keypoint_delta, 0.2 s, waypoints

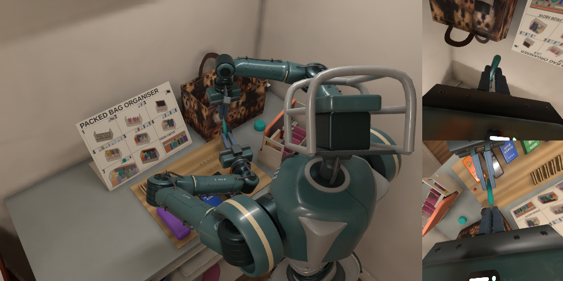R 47 805 915, 0 100 0, -95 0 -32, 4. L 62 871 870, -31 -8 95, -95 1 -31, 12. Base. Camera 1102, 0 72 70, 100 -1 0

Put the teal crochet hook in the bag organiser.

R500500500496500499504500501 L499500500463500488537500513 B500500500
